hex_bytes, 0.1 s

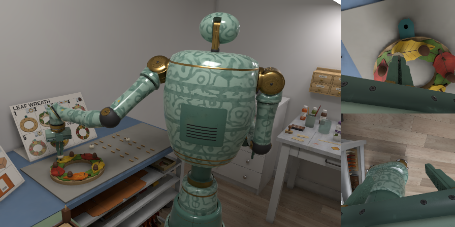R 467 741 1420, 0 100 0, 97 0 -26, 110. L -503 646 1169, 0 100 0, 88 0 47, 4. Base. Camera 1530, 2 33 94, 100 -6 0

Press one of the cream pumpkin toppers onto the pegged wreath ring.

8008008008008008000007FF7FE811800800800FDA800800800
